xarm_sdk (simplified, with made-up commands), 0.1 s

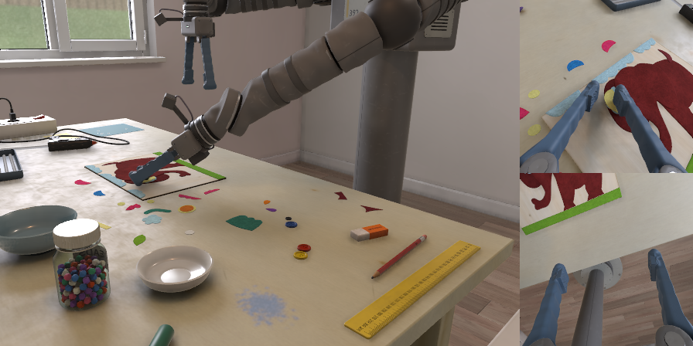R 516 -186 194, 0 0 -100, 0 -100 0, 124. L 738 -5 25, 62 -53 -57, -65 -76 1, 23. Camera 995 874 314, -51 -80 -31, -85 53 1
right.set_servo_cartesian([515.9, -185.7, 194.2, -180.0, -0.1, 0.0])
right.set_gripper_position(850)
left.set_servo_cartesian([737.9, -4.8, 25.5, 179.4, -55.3, -39.9])
left.set_gripper_position(161)

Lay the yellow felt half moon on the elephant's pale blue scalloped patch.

right.set_servo_cartesian([520.3, -184.4, 191.5, -180.0, -1.0, 3.2])
left.set_servo_cartesian([738.0, -4.9, 27.0, 179.8, -55.1, -40.1])
left.set_gripper_position(162)
